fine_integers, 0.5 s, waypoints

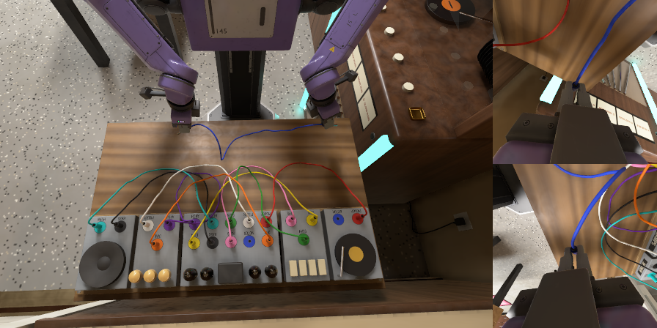R 404 -175 131, 0 -13 -99, 100 2 0, 11. L 394 259 128, 6 37 -93, -95 -26 -16, 12. Base. Camera 798 -12 802, -37 2 -93, 3 100 2
40425,-17474,13087,21321,21691,-1411,1148,39375,25865,12757,-22423,16606,2525,1210,0,0,0

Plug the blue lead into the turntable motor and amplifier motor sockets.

50275,-3737,16512,25761,21499,5172,42,47968,27145,16133,-25569,15095,-1888,1,6,0,-3
